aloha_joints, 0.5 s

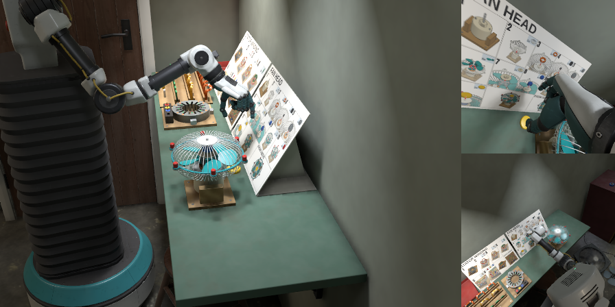R joints 25 22 90 3 -80 28, 553 -422 176, 5 -1 -100, 86 -51 5, 49, tips 15 4 122, 15 94 126, 6 44 74, -10 40 66, -22 39 59. Torso joints 439. Base. Camera 74 -1760 848, 28 82 -50, 95 -32 -1
[0.438, 0.385, 1.574, 0.053, -1.389, 0.494, 0.51, 0.015, 0.004, 0.122, 0.015, 0.094, 0.126, 0.006, 0.044, 0.074, -0.010, 0.040, 0.066, -0.022, 0.039, 0.059, 0.439, 0.000, 0.000, 0.000]

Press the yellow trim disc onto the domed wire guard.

[0.355, 0.289, 1.503, -0.275, -1.268, 0.878, 0.36, 0.015, 0.015, 0.112, 0.015, 0.081, 0.118, 0.006, 0.044, 0.073, -0.010, 0.040, 0.065, -0.021, 0.039, 0.059, 0.439, 0.000, 0.000, 0.000]
